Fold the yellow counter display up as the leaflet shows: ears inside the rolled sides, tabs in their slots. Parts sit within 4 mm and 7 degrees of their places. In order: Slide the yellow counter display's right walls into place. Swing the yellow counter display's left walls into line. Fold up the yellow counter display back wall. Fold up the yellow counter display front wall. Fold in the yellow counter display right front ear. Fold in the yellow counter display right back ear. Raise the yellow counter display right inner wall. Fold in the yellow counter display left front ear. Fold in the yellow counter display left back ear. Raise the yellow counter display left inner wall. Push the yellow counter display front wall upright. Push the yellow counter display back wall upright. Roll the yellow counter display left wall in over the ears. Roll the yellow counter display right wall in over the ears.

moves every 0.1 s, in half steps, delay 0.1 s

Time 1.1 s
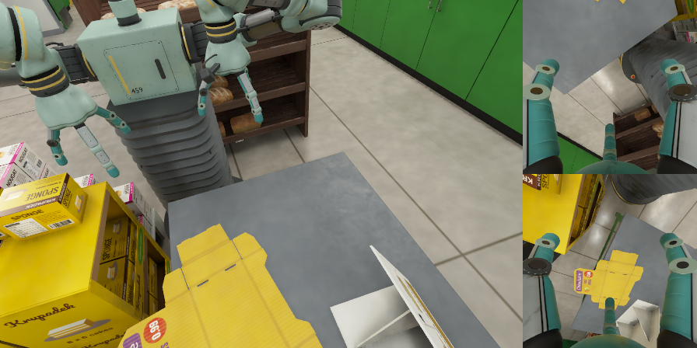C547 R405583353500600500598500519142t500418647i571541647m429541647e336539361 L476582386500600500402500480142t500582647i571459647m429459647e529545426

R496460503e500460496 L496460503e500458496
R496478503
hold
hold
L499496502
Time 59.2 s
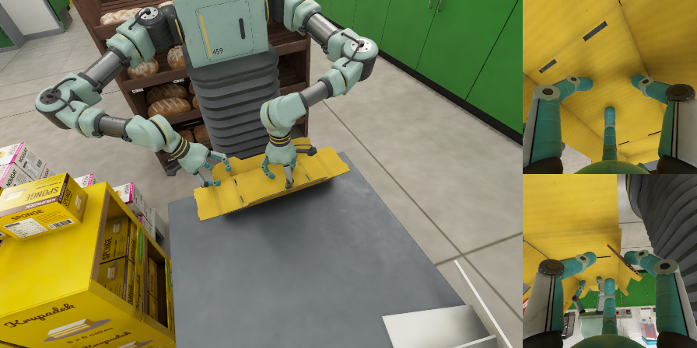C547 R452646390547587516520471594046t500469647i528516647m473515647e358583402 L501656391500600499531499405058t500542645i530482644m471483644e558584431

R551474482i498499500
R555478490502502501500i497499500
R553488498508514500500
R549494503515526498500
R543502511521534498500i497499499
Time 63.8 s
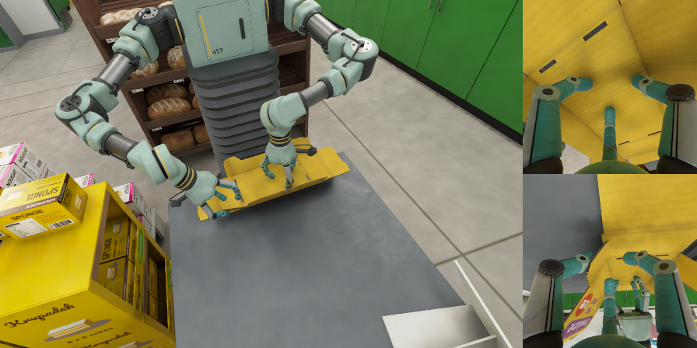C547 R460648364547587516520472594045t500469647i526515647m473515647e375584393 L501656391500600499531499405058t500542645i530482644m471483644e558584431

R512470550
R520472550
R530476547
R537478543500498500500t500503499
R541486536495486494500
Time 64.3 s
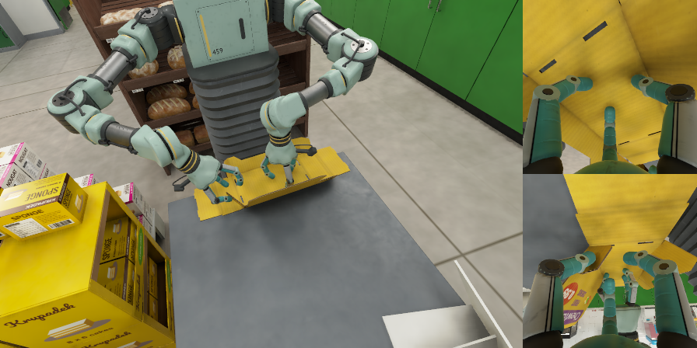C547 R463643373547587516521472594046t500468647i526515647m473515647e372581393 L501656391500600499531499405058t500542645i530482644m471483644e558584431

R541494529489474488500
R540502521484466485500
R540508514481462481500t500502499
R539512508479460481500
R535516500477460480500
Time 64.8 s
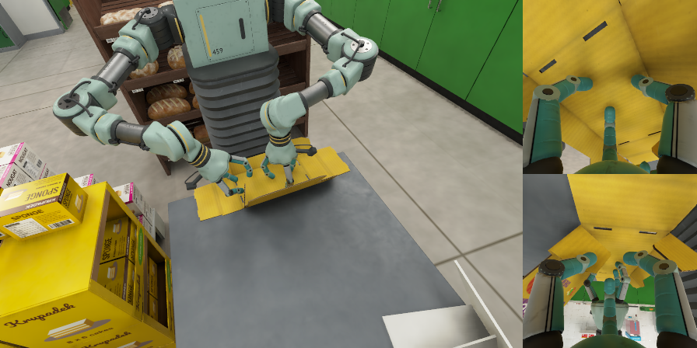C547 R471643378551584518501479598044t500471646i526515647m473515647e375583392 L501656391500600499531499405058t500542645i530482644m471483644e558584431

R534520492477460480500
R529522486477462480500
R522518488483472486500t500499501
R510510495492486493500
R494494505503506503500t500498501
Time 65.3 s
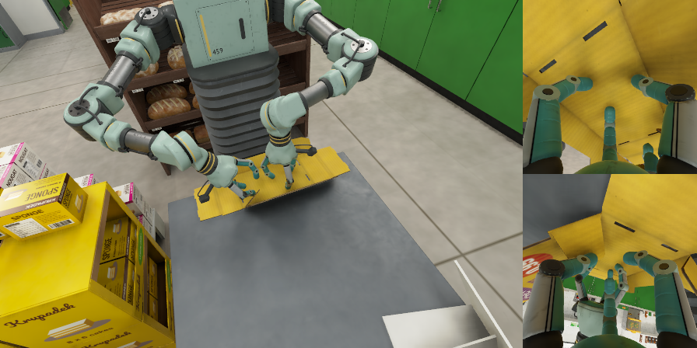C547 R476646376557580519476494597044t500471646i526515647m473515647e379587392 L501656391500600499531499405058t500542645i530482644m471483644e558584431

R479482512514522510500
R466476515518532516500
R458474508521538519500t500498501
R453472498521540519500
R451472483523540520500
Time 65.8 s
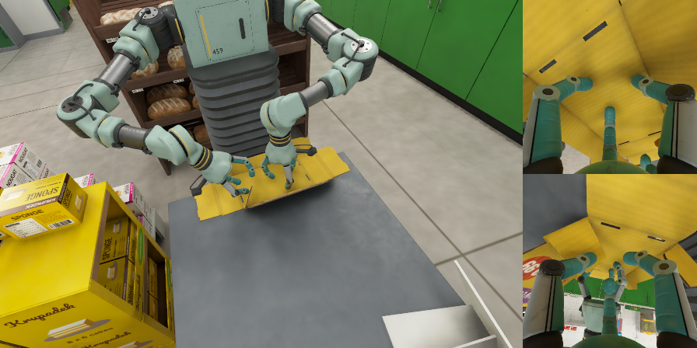C547 R471643378553583518492484598045t500470647i526515647m473515647e376585393 L501656391500600499531499405058t500542645i530482644m471483644e558584431

R458466466521540519500
R469462453519538519500t500501499
R481452446514528515500
R493446448
R499456462503508503500
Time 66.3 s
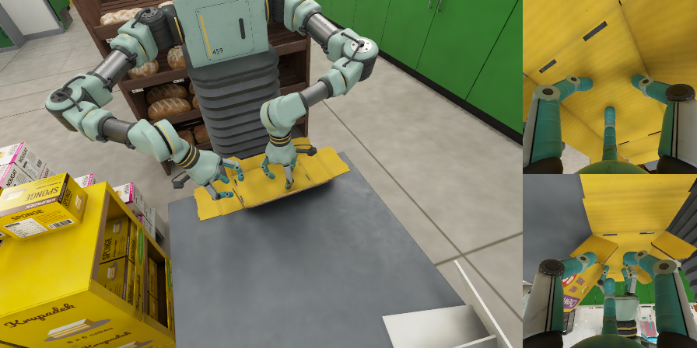C547 R464637370548586516518472594045t500470646i526515647m473515647e373579392 L501656391500600499531499405058t500542645i530482644m471483644e558584431

R502472480
hold
hold
hold
hold
R486498506506512502500
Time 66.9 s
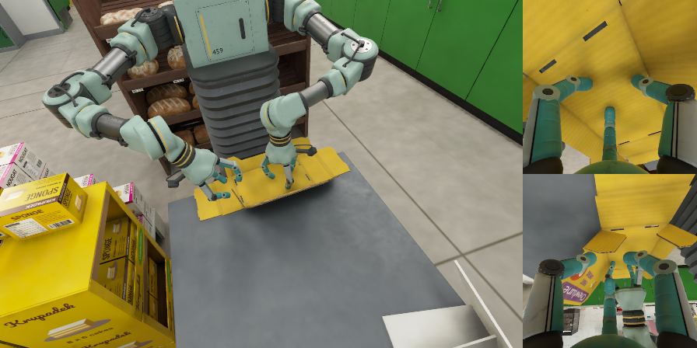C547 R464632366547587516521472594045t500470646i526515647m473515647e375576391 L501656391500600499531499405058t500542645i530482644m471483644e558584431

R469500511512526502500
R452500514518540501500
R444500518522546503500
R442500520524548503500
R442500520525548501500
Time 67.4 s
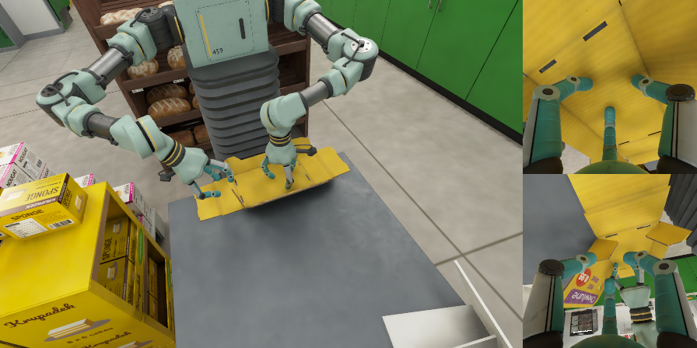C547 R457632368550586514539464585045t500470646i526515647m473515647e368576394 L501656391500600499531499405058t500542645i530482644m471483644e558584431

R441502522525548501500
R440502524525546501500
R440502525525546501500
R440504525525546501500
R437508529525546499500
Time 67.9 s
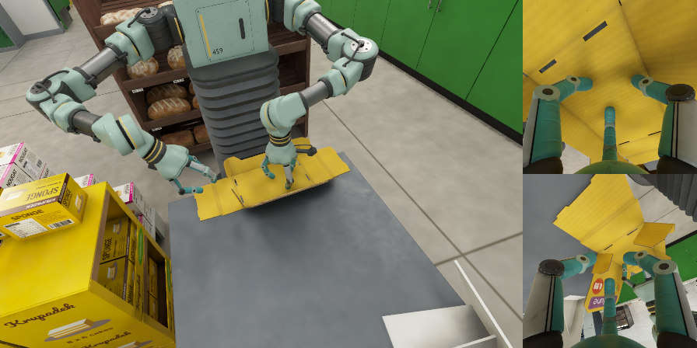C547 R445633372553584512563452561045t500470646i526515647m473515647e356577402 L501656391500600499531499405058t500542645i530482644m471483644e558584431

R435512534525546499500
R431528546523542499500
R432548557519534500500
R444580558513522500500e454516553
R463606551e475524534
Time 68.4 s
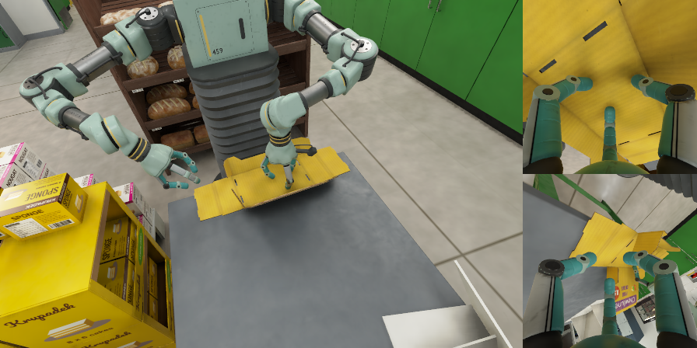C547 R432638380556582509576444534045t500470646i526515647m473515647e343578413 L501656391500600499531499405058t500542645i530482644m471483644e558584431

R483610536
R495598524
R512566516
R525534514
R534512513
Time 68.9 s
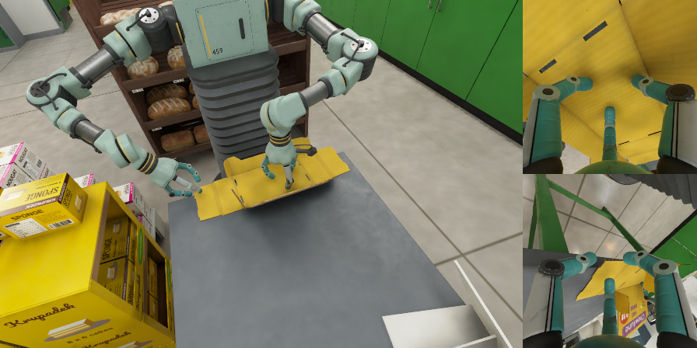C547 R430657386557582509577443530044t500470646i526515647m473515647e341583417 L501656391500600499531499405058t500542645i530482644m471483644e558584431

R536498513
R530476511
R524452510
R524428505
R531414501
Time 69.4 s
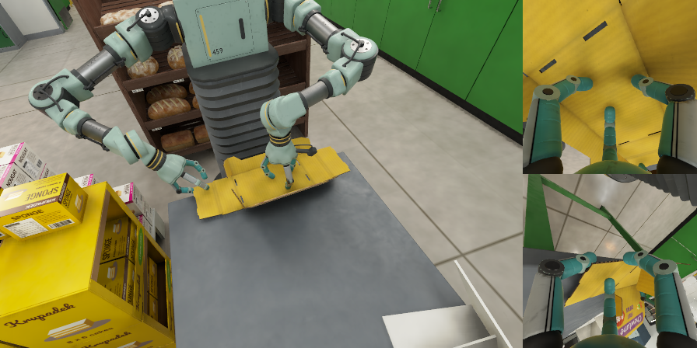C547 R435654388557582509577444530045t500470646i526515647m473515647e343584415 L501656391500600499531499405058t500542645i530482644m471483644e558584431

R546410487
R562414475
R575420469t500501500
R580428470
R584438480
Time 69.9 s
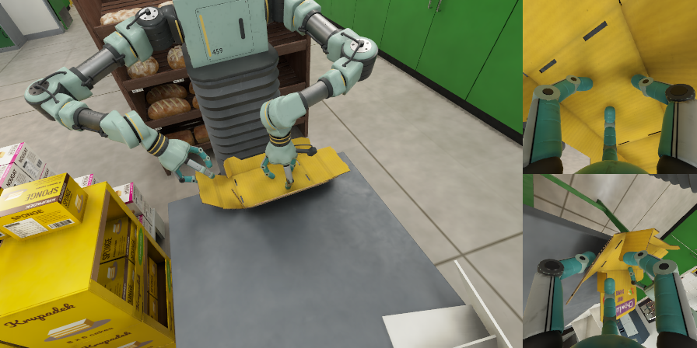C547 R445638385557582509577444530046t500469647i526515647m473515647e347580410 L501656391500600499531499405058t500542645i530482644m471483644e558584431

R588448487t500502500
R592458495e571488446
R592468499t500502500e577490448
R592480507e575498454
R587492516t500502500
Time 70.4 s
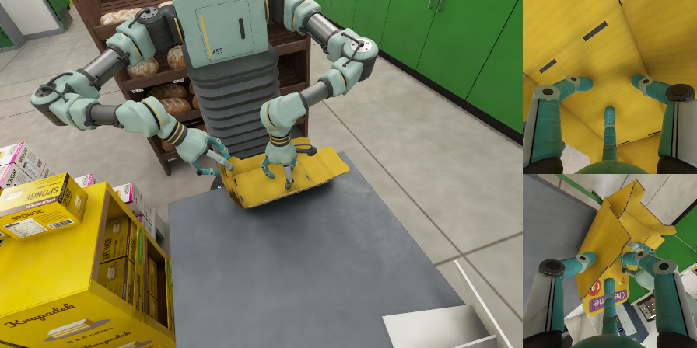C547 R461629382557582509577444530045t500469647i526515647m473515647e360578399 L501656391500600499531499405058t500542645i530482644m471483644e558584431

R577502522
R564508522t500502499
R545508516
R520504508
R475494492
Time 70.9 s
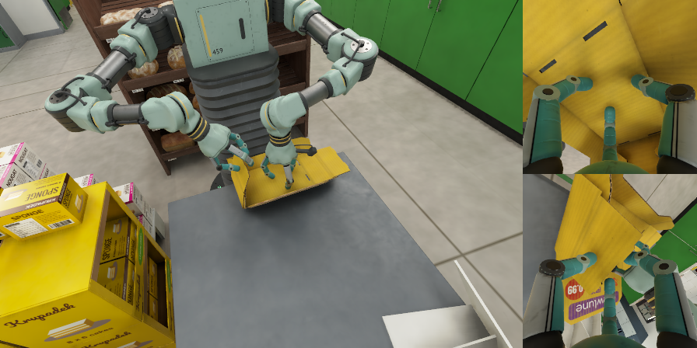C547 R474630386556582509577444530044t500470646i526515647m473515647e371580393 L501656391500600499531499405058t500542645i530482644m471483644e558584431

R434490478t500501500
R398494464
R379506459
R369520456
R374528459t500499500
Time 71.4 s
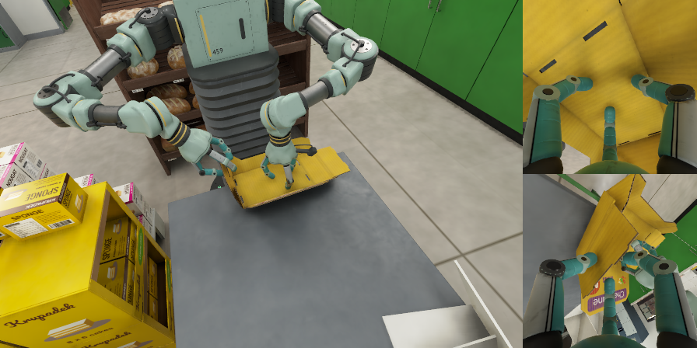C547 R459630380557582509577444530044t500471646i526515647m473515647e362579398 L501656391500600499531499405058t500542645i530482644m471483644e558584431

R406524471
L503524509
R479504494
hold
hold
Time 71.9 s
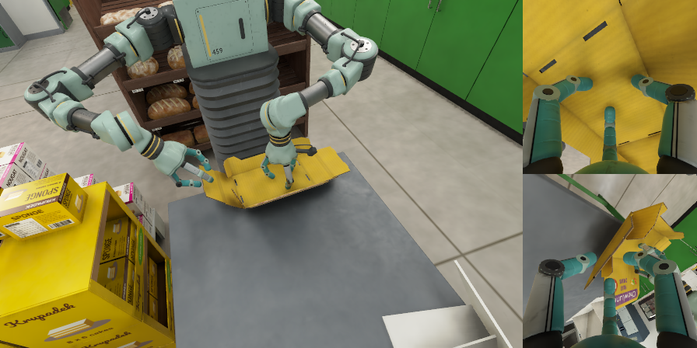C547 R445633376557582509577443530045t500470646i526515647m473515647e351578406 L501656391500600499531499405058t500542645i530482644m471483644e558584431

hold
R490478497499498502500 L503504509504498501500m490494502
R483460495494494505500t500498500i502501500m499501500 L503480511504496501500
R483444495487484509500 L504442514501492504500t500505501i511494502m489493502
R492438500480472511500t500497500i503502500m498502500e509454486 L505402516498488508500t500502500i507496501m494496501
R506446506476464516500e522454475 L509374524496482513500t500502500i503498500
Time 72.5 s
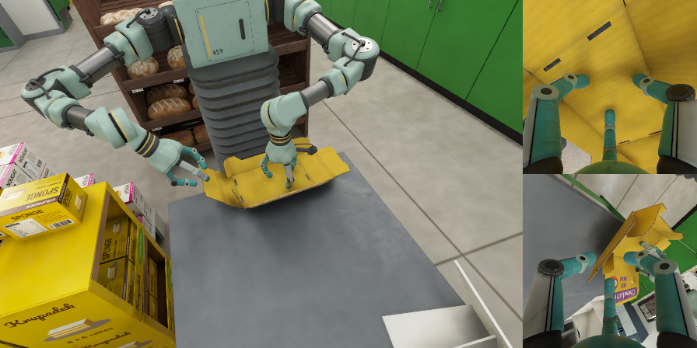C547 R443629374555583509577446534047t500469647i527516647m473515647e350576406 L501654392500600500532500405072t500545646i537479646m462478646e559583431

R518456510474460517500t500497500i503502500m497502500e532462470 L514374538497476518500t500499500i499500500m501501500
R526468512474458517500i502501500e542466465 L523402549495474522500t500496500i494503500m506503500
R532476512476458518500t500497500i503502500m497502500e547472464 L528434559495472524500t500497500i497501500m503502500e572492558
R536484513476458518500i502501500m498501500 L534468567497472524500t500494499i493504499m507504499
R540488512478456518500t500497500i502501500m497501500 L535486571499472525500t500487498i485509497m515509497
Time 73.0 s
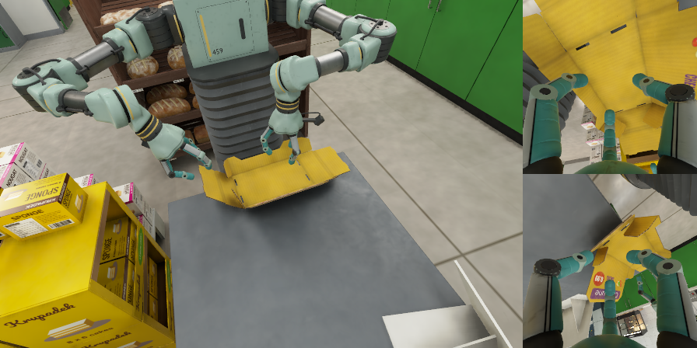C547 R445621375544589507569461560055t500465647i531518647m469518647e355568401 L504634399489599496546502411069t500543646i536479646m464479646e571575438

R542494513478456518500 L536498574499474525500t500498500i498502500m502501500
R543500515480456517500t500497500i502501500m497501500 L538506574499474525500t500493499i491505498m509505498
R545506516482456517500i502501500 L538512574499476523500t500502502i505497502m495497502
R547512517482454517500t500497500i503502500m498502500 L538516574501476523500t500498501i501499501m499499501
R552520516482454517500 L538520574501476523500i499501501m501501501
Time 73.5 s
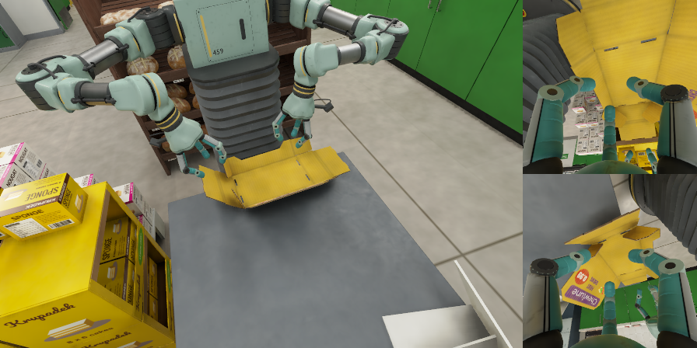C547 R452621378532595505552478583062t500461647i533519647m466519647e366564394 L510633412474596491560509421049t500535646i527484645m473484645e585582455

R554526516485452516500t500498500i503502500m498502500 L538522572501476523500t500497500i498501500m502501500
R555534517486452517500i502501500 L538524572501476523500t500495499i494503499m505503499
R557538518487452515500t500498500i502501500m498501500 L538526574503478524500t500497500i498501500m501501500
R559546518489452515500 L538528574503478524500t500496499i495503499m505503499
R561552519489452515500t500498500i502501500m498501500 L536526572504480522500t500489497i487508495m513508495
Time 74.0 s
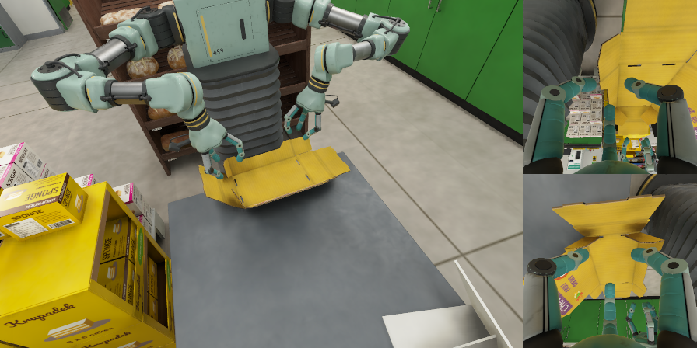C547 R462627380519598503524492597068t500458647i536521647m464521647e381562388 L517638426461591487570520431045t500531646i526485646m474485646e595588477

R564558517489452515500t500498500 L526518552503486518500t500498500i497502500m502501500
R566564518491452514500t500498500i502501500m498501500 Lt500502501i504498502m496498502
R566568518491452514500t500498500 L505502512501496504500i508495503
R564574517493452515500t500498500i502501500m498501500
R557576518494456513500
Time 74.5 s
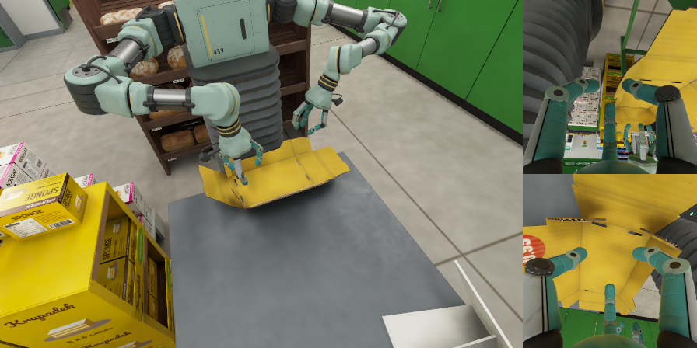C547 R475638384508600502493499600073t500455646i538522647m462522647e401564384 L522641435453587484573529438040t500529646i524486646m476486646e599589494

R552574516496460511500
R536562513498472508500
R522550509498482506500
R509538505
R501530502
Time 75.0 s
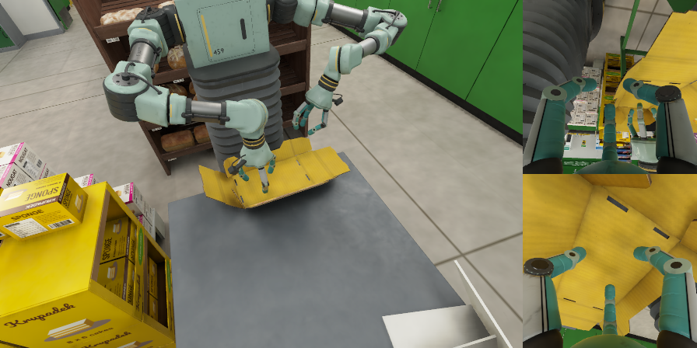C547 R484652386500600500469500595075t500454646i540523647m461523647e417571384 L523641435453587484574529439044t500530646i526485646m474485647e599588494

R499524502
R498522501
R498522501 L498498501
R496528501
R496530501
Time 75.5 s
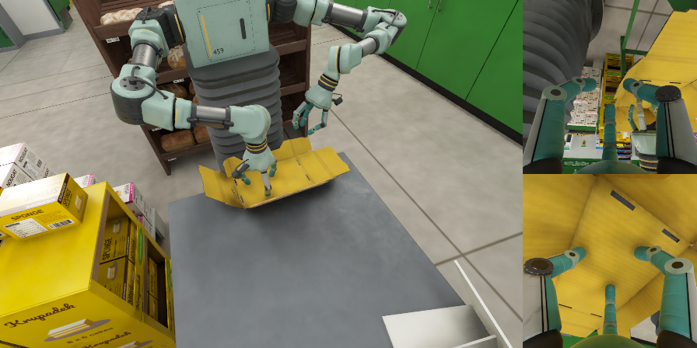C547 R485656386500600500467500595076t500454646i540523646m461523646e418573385 L522641435453587484574529439044t500530646i526485646m474485647e599588494

Ri499500501m498499501
hold
Ri498499502
Rt500499501m498498502
Rm497498502
hold
Ri498498502
Rt500498501m497497503 L497498497
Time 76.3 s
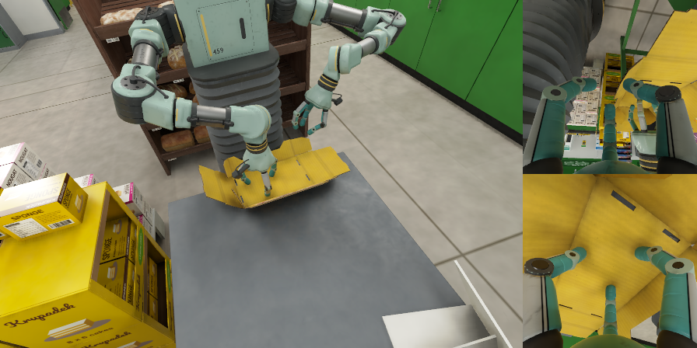C547 R485656386500600500467500595076t500455646i541524646m461524646e419573385 L522641435453587484574529439044t500530646i526485646m474485647e599589494

Ri497498502m496497503
L497500497
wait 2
Rm495497502
Rt500498500
hold
Ri497498501 L500504494
R496530501m494497501 L500514485
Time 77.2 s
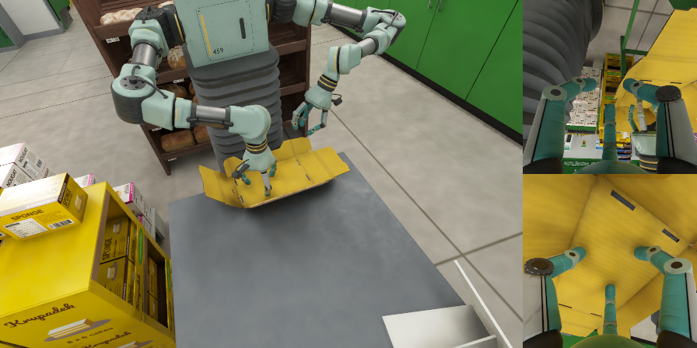C547 R485655386500600501467499594076t500454647i540523647m461523647e419573385 L522641435453587484574529439044t500530646i526485646m474485647e599589494

L503530471
L505546456
L506554445
Rm493497502 L509554444
Ri496498501 L508538448
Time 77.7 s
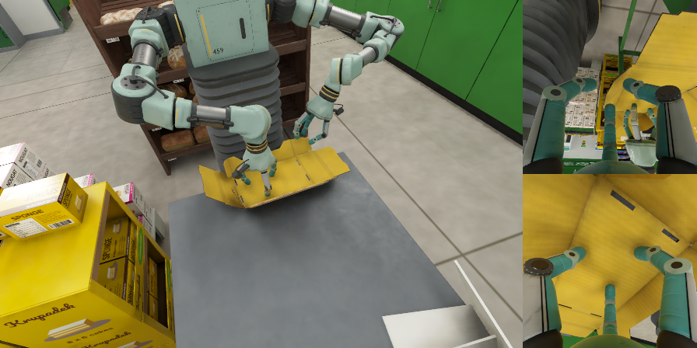C547 R485656386500600500467499594076t500454647i540523646m461523646e419573385 L523649428453587484573529439044t500530646i526485646m474485647e597592490

L505512456
L504488461
L505474462
L504466459
Rm492498502 L501464456
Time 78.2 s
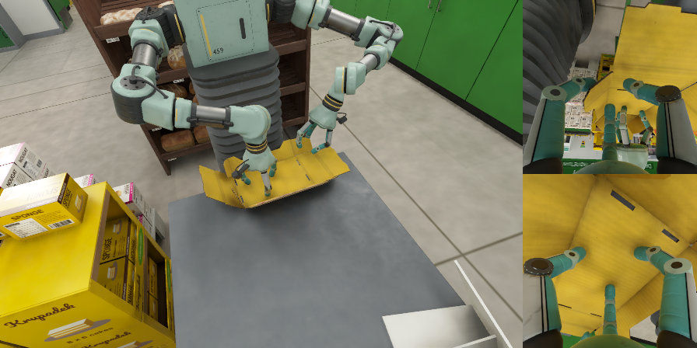C547 R485655386500600501467499594076t500454647i540523646m461523646e419573385 L524650420453587484574529439044t500530646i526485647m474485647e595595485

L491464455
L483466455
L474468456i498501500
L465472458
L461480463503494503500i497501499
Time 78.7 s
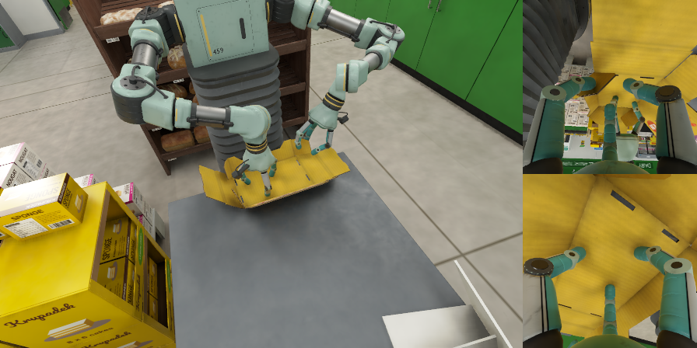C547 R485655386500600501467499594076t500454647i540523646m461523646e419573385 L522643412453587484574529439045t500530646i528485647m474485647e593593477

Rm491498502 L459490471508482509500
L459500477515470513500i496500499
L460508486518462516500
L461512492521460519500e483530493
L465518500521460519500
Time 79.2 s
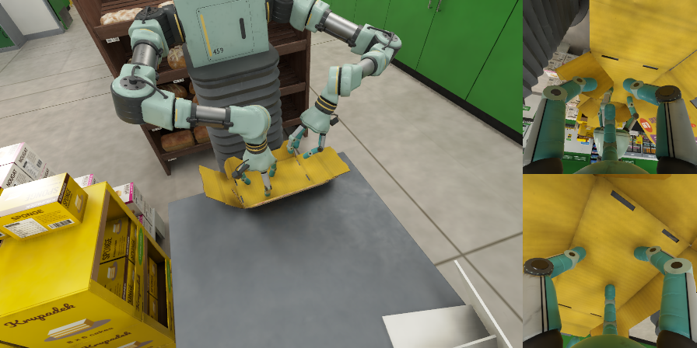C547 R485655386500600501467499594076t500454647i540523646m461523646e419573385 L514642407450585483580538453043t500530646i526486646m474485647e589596470

L467522506523460520500i498499500
Rm490498502 L469526511523460520500i499499500
L475524513520466517500
L483518509
Rt500499501 L498502501501494502500i501499500
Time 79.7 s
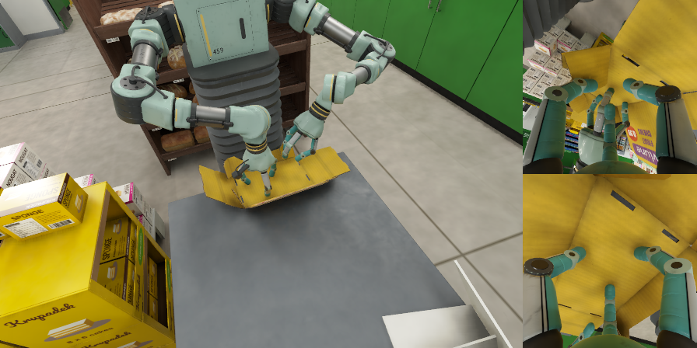C547 R485655386500600501467499594076t500454647i540523646m461523647e419573385 L508647408444581482583553480042t500530646i524486646m474485647e587603472

L513486491492512493500
L527474485483526486500i502499501
L540472487480536483500i503499501
Rm489498501 L547472498479540481500i503499501
L549472511479542481500
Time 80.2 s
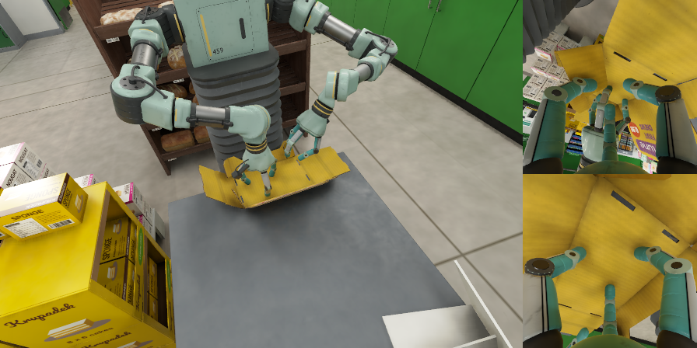C547 R485655386500600500467500594076t500454647i540523646m461523647e419573385 L512644407446582482582547468043t500530646i525485647m474485647e588600471

L546470527479542481500i501500500
L537468543479542481500
Rt500498500 L525462556484534485500
L511454560489522488500
Ri496497502 L503456551
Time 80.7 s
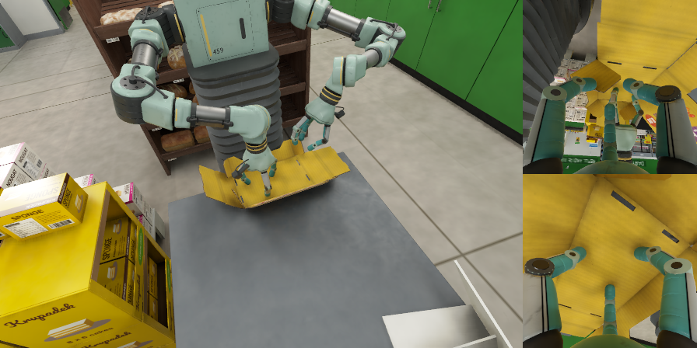C547 R485655386500600500467500594076t500454647i540523646m461523646e419573385 L520638413452586484575531441044t500530646i526485647m474485647e593592475

L498470533
hold
Ri496497501m489499501
Rt500499500
L500498500
hold
Ri497497501m489499502 L505500489
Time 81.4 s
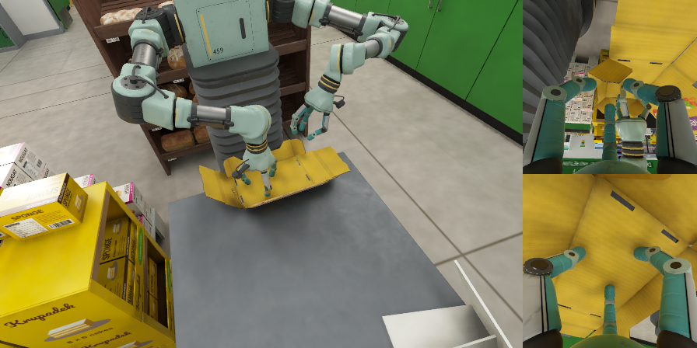C547 R485656386499600501467499594076t500454646i539523647m460523646e419573385 L520634419453587484574528439044t500530646i526485647m474485647e595588479

L514502469
L527508439
Rt500500501 L541512408
L554516387
Rm488499502 L560518374
